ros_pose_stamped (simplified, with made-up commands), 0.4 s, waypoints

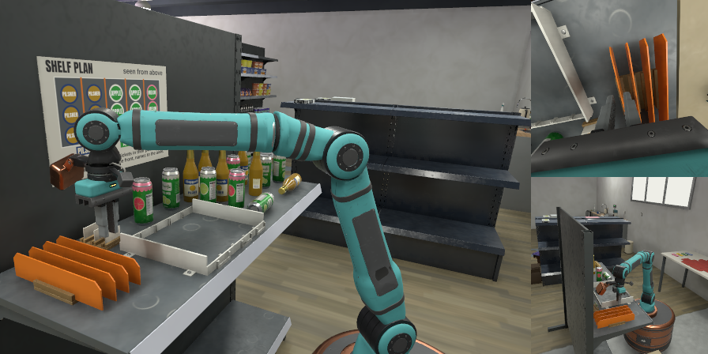R 678 452 123, 0 0 -100, 5 100 0, 16. Base. Camera 98 1011 460, 34 -90 -26, -93 -36 4
pose: {position: {x: 0.6782, y: 0.4519, z: 0.1233}, orientation: {x: -0.026, y: -1.000, z: 0.001, w: 0.001}}
gripper: {position: 0.0157}
base: {forward: 0.0000, left: 0.0000, turn_left: 0.000}

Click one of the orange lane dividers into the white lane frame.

pose: {position: {x: 0.7265, y: 0.4492, z: 0.0755}, orientation: {x: -0.026, y: -1.000, z: -0.003, w: 0.001}}
base: {forward: 0.0000, left: 0.0002, turn_left: 0.000}
